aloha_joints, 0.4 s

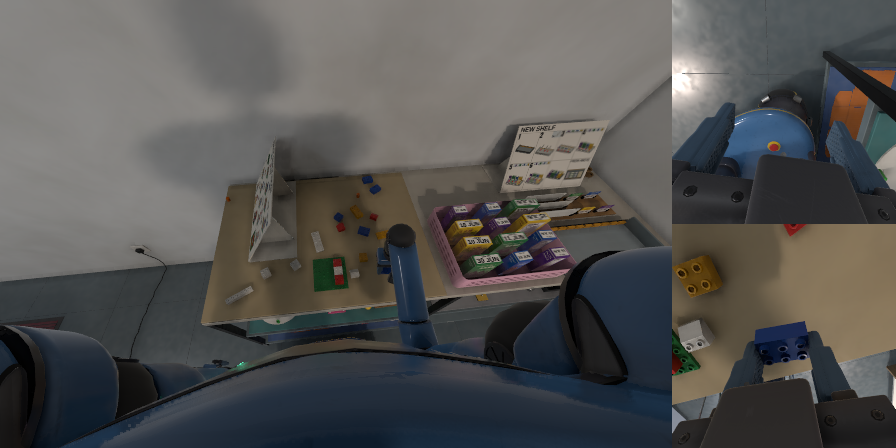R joints 1 -7 117 -1 -112 6, 377 -223 919, -4 -1 -100, -12 -99 1, 46. L joints 80 0 47 0 -47 0, 121 452 601, 0 0 -100, 98 -18 0, 94. Torso joints 768. Base. Camera 100 -8 1681, 54 -6 -84, -11 -99 0
[1.400, -0.005, 0.816, -0.001, -0.812, -0.006, 1.00, 0.017, -0.118, 2.039, -0.012, -1.959, 0.103, 0.49, 0.768, 0.000, 0.000, 0.000]

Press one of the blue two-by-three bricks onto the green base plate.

[1.401, -0.005, 0.816, 0.000, -0.813, -0.007, 1.00, -0.218, -0.030, 1.958, 0.046, -1.967, 0.879, 0.38, 0.768, 0.000, 0.000, 0.000]
